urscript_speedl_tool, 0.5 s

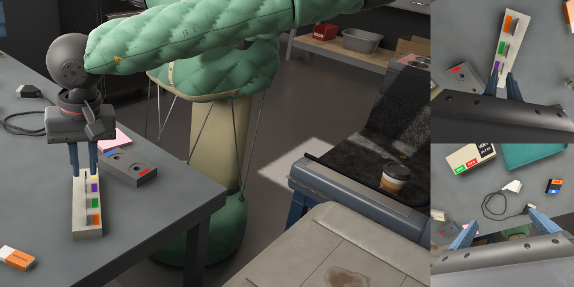R -474 264 894, 0 100 0, -68 0 73, 110. L -202 432 611, -3 100 6, -95 -1 -32, 19. Camera 503, 5 50 86, 100 -9 0

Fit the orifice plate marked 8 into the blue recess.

speedl(in_tool([0.000, 0.000, 0.000, 0.00, 0.00, 0.00]), a=5) # right
rq_move(0) # right
speedl(in_tool([0.013, -0.006, -0.011, -0.19, -0.14, -0.62]), a=5) # left
rq_move(180) # left
